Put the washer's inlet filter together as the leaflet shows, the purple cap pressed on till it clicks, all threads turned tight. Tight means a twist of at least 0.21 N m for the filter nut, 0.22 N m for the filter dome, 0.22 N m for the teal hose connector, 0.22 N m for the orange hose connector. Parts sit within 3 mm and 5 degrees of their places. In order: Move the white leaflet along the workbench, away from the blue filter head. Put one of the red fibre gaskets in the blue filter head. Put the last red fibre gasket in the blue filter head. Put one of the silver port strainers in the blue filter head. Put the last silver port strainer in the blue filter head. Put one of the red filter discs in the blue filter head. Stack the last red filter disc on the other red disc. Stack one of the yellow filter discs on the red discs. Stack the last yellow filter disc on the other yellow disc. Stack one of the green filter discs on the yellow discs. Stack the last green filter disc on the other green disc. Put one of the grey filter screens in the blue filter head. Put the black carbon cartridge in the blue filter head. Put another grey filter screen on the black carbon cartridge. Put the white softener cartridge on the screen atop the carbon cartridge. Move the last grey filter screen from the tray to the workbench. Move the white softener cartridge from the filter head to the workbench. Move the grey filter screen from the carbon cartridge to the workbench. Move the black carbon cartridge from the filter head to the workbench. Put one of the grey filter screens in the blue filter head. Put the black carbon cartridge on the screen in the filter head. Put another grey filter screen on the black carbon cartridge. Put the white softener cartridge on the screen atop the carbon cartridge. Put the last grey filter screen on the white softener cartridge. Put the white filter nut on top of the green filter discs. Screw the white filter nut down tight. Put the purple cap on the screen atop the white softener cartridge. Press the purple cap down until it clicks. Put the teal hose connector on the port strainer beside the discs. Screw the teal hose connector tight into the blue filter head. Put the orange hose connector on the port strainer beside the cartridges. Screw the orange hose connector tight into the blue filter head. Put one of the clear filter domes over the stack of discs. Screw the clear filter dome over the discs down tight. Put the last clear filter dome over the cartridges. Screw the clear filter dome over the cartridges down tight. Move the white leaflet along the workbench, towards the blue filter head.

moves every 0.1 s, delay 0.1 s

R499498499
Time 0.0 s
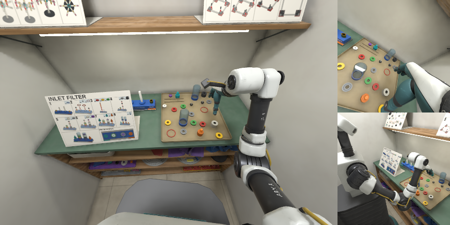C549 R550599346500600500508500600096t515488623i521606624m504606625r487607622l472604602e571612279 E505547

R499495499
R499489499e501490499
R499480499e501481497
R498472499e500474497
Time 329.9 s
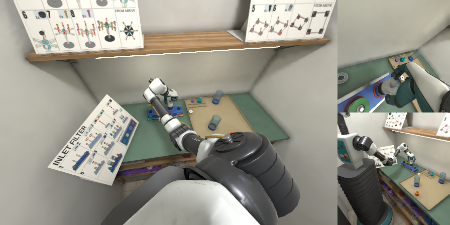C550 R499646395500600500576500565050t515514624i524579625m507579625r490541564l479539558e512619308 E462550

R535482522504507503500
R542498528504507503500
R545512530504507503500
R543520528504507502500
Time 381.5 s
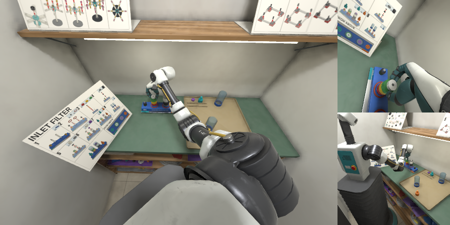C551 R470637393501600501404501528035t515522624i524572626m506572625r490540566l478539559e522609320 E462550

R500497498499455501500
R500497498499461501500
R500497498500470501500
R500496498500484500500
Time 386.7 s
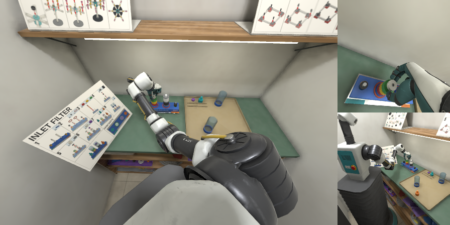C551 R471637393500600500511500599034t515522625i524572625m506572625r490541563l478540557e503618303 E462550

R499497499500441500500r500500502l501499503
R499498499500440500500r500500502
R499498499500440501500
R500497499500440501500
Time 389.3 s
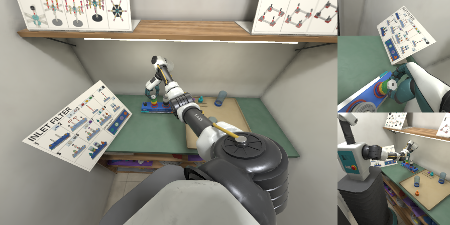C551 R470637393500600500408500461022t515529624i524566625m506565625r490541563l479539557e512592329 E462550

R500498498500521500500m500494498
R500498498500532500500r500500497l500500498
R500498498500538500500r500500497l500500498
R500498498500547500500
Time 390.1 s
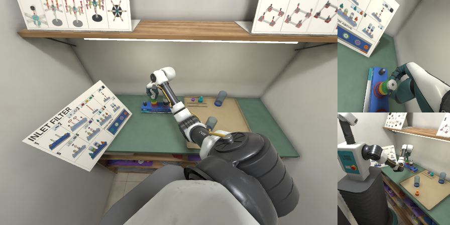C551 R470637393500600500419500558022t514529624i524566625m506565625r490542557l479540552e523614315 E462550

R499498499500561499500
R499498499500561499500
R499498499500561499500
R499498499500562499500
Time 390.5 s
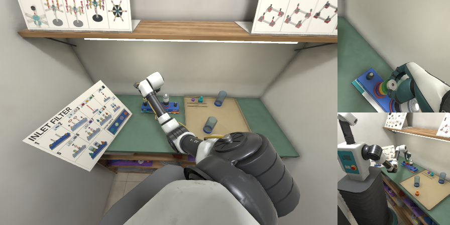C551 R471637393499600499487501599022t514528624i524566625m506564625r490542556l478541551e510620304 E462550

R499498499500561498500
R499498499500561498500
R499497499500559498500
R499497499500553499500
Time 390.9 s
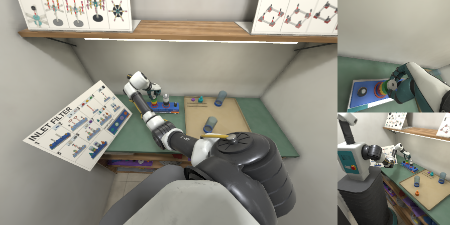C551 R471637393499600500572501570022t514528624i524566625m506564625r490542556l478541551e491608307 E462550

R499497499500545499500
R500497499499539500500
R500497499499525500500
R500497499499511499500
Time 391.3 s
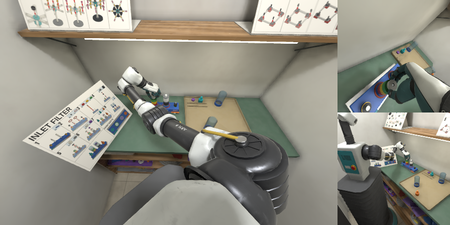C551 R471637393499600500596501528022t513529624i524566625m506565625r490542556l478541551e485596314 E462550

hold
Rt505513497r500501499
hold
Rt503507498i499497499m500497499
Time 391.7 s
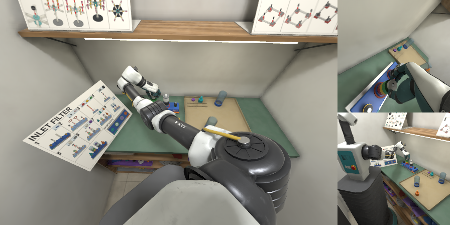C551 R471637393500600500597500523022t513529624i524566625m506565625r490543556l478541551e484591316 E462550

R500497499500498500500t499500500i500499500m500499500r500499500
R500497499500496500500t500498500i500502500m500502500
R500497498499494500500t500496500i500504500m500504500
R500498498499485500500t501494500i500506500m500506500r500499502l500499501
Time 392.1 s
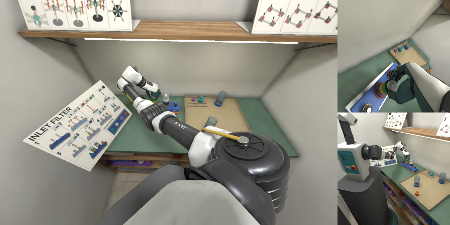C551 R471637393500600500596500527027t513526624i524568625m506567625r490542556l478541551e485593315 E462550

R500499498499472500500t502496500i500503500m501505500r500499504l501497503
R501499498500461500500l501498505
R501498498500452500500m500501500r500499506l500500504
R501498498500446500500l500500503
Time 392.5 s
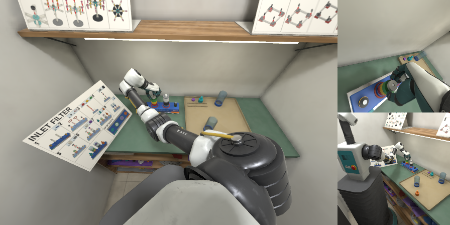C551 R471637393500600500579500562035t514522624i524571625m506572625r490541560l479539555e489603309 E462550

R500498498500442500500r500500504
R500498499501440500500r500500502l500500502
R500498499501440500500r500500502
R500498499500440500500l500500502
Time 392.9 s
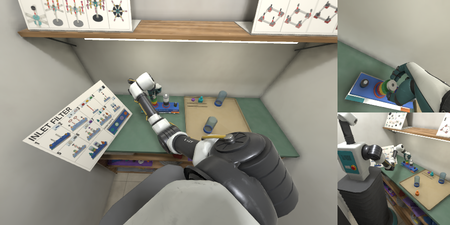C551 R471637393500600500512500599035t514522624i524571625m506572625r490540565l478539558e501617303 E462550

R499498499500439501500l501500501
R499498499500439501500
R500498498500440501500
R500497498499440501500
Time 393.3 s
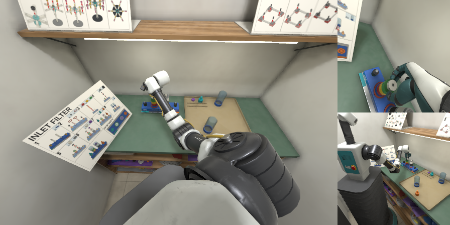C551 R470637393501600500436500577035t514522624i524571625m506572625r490540566l479539559e517619308 E462550

R500497499499441501500
R500497499499442501500
R500497499499448501500
R500496499499456501500
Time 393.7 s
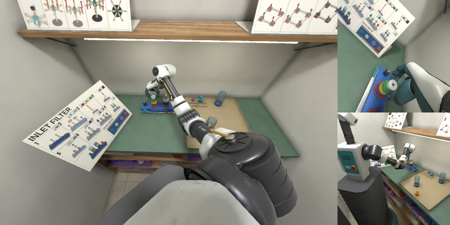C551 R470637393501600501400501509035t514522624i524571625m506572625r490540566l479539559e522609320 E462550

R499497499499461501500
R499497497500470500500
R500497497500483500500
hold
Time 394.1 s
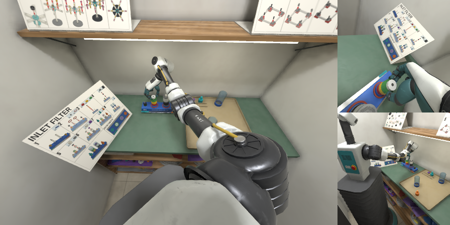C551 R470637393500600500408500461035t514522624i524571625m506572625r490540566l479539559e513593329 E462550

hold
R500497498
hold
hold
Rt501505500i500496500m500495500
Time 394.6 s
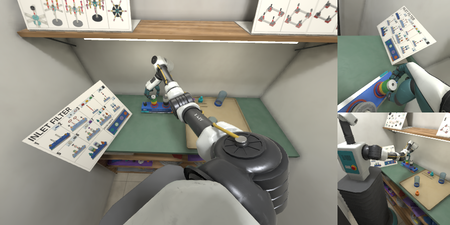C551 R470637393500600500408500460035t514522624i524571625m506572625r490540566l479539559e512592329 E462550

hold
Rt500505500i500496500m500495500
Rt500504500i500496500m500495500
Rt500499500i500496500m500495500
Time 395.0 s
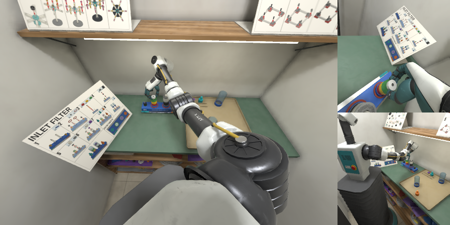C551 R470637393500600500408500460026t515526624i524567625m506567625r490540566l479539559e512592329 E462550

Rt500501500i500501500m500499500
Rt501513497i499496499m500496498r500500499l500500499
Rt502524492i498491497m500491495r500500497l500500497
Rt503530489i498486496m500487494
Rr500500497l501500497
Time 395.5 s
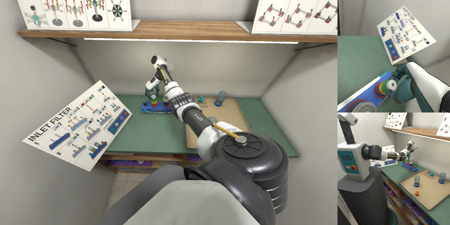C551 R471637393500600500408500461021t515529624i524566625m506565625r490540564l479539557e512592329 E462550

R500498498500508500500i498485495m500486494r500500497
R500498498500521500500l501501498
R500498498501532500500t503528489r500500497l500500498
R500498498501539500500
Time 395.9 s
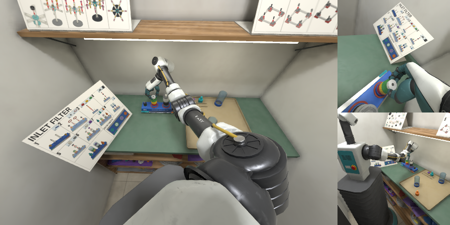C551 R471637393500600500403500477021t515529624i524565625m506564625r490540561l479540555e518600325 E462550

R500498498500547500500r500501497l500500498
R499498498500553500500
R499498498500559500500
R499498498500560500500r499501498l500501499
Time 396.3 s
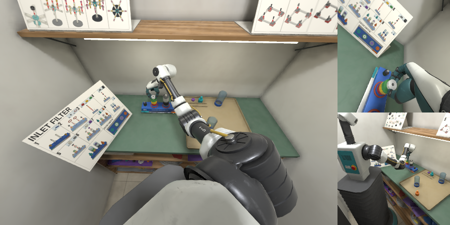C551 R471637393501600500405501531020t514529624i524565625m506564625r490541558l479540553e523611318 E462550

R499498499500562500500
R499498499500562500500
R499498499501561499500t505528489r500502499l500501499
R499498499500560499500
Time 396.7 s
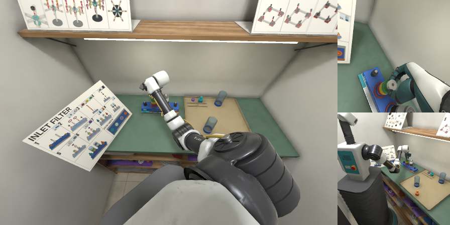C551 R471637393499600499468500595020t513529624i524565625m506564625r490541556l478541551e510620304 E462550

R499498499500561498500
R500498499500562498500
R500498499500562498500t508529489i497487496
R500497499500561499500
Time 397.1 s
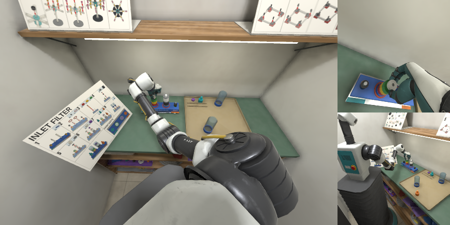C551 R471637393499600500547501588019t510530624i524564625m507564625r490543556l478542551e494612305 E462550

R500497499500553499500t513528489
R500497499499546499500
R500497498499539499500t517528489
R500497498499526500500
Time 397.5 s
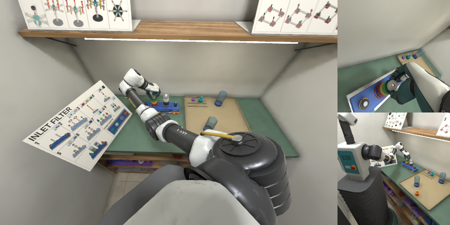C551 R471637393499600501589500545018t506530623i524563624m507564625r490543556l478542551e487600311 E462550

Rt520528489m498485494
R501497498499503500500
Rt521529489
hold
